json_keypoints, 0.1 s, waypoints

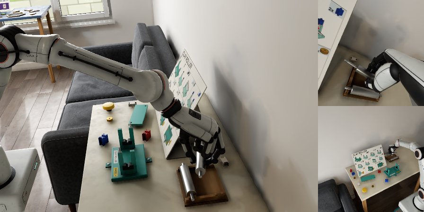R 774 -153 91, 0 1 -100, 97 -22 0, 23, tips 21 43 176, 34 87 178, 9 88 178, -14 61 79, -31 60 72. Base. Camera 596 -1030 730, 6 89 -45, 99 -11 -8
{"arm": {"points": [773.6, -154.3, 211.2, 752.8, -148.4, 91.3, 794.6, -158.0, 91.2], "thumb": [21.1, 43.3, 176.4], "index": [33.7, 87.4, 178.2], "middle": [9.1, 87.6, 177.7], "ring": [-14.1, 61.1, 79.2], "little": [-31.2, 59.6, 71.9]}, "base": [0.0, 0.0, 0.000]}

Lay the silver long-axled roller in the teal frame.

{"arm": {"points": [763.7, -146.1, 217.8, 749.6, -141.6, 97.9, 776.0, -150.5, 97.7], "thumb": [23.1, 63.2, 170.4], "index": [32.1, 77.5, 175.2], "middle": [8.1, 78.6, 173.8], "ring": [-14.8, 60.8, 79.4], "little": [-30.4, 58.9, 72.8]}, "base": [0.4, -0.7, 0.000]}
